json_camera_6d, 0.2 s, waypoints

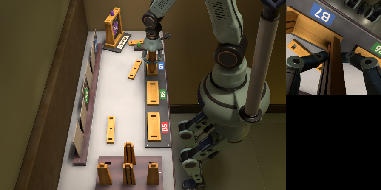R 46 -171 1462, 1 65 76, 0 76 -65, 18, tips 0 -19 147, 13 9 145, -13 9 145. Base. Camera 1095, -1 -66 -75
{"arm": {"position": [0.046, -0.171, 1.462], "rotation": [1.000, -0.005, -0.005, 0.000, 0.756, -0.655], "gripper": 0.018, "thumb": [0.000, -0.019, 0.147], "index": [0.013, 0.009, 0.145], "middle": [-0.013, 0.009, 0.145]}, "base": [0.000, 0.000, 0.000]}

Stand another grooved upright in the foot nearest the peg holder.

{"arm": {"position": [0.046, -0.165, 1.469], "rotation": [1.000, -0.004, -0.006, -0.001, 0.756, -0.655], "gripper": 0.003, "thumb": [0.000, -0.012, 0.144], "index": [0.013, 0.004, 0.144], "middle": [-0.013, 0.004, 0.144]}, "base": [0.000, 0.000, 0.000]}
